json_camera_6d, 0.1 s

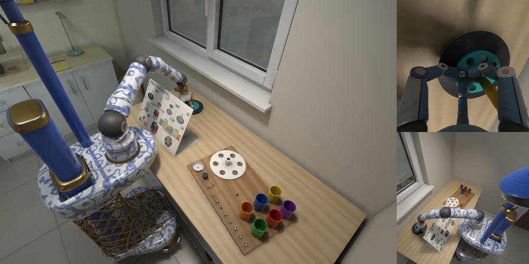R -81 -184 1480, 10 55 83, 96 -28 7, 21, tips 0 -18 132, 16 9 132, -16 9 132. Base. Camera 1675, 0 -71 -70
{"arm": {"position": [-0.081, -0.184, 1.480], "rotation": [-0.268, -0.787, 0.556, 0.958, -0.278, 0.070], "gripper": 0.021, "thumb": [0.000, -0.018, 0.132], "index": [0.016, 0.009, 0.132], "middle": [-0.016, 0.009, 0.132]}, "base": [0.000, 0.000, 0.000]}

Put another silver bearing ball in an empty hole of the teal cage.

{"arm": {"position": [-0.085, -0.191, 1.464], "rotation": [-0.273, -0.783, 0.560, 0.957, -0.282, 0.073], "gripper": 0.021, "thumb": [0.000, -0.019, 0.132], "index": [0.016, 0.009, 0.132], "middle": [-0.016, 0.009, 0.132]}, "base": [0.000, 0.000, 0.000]}
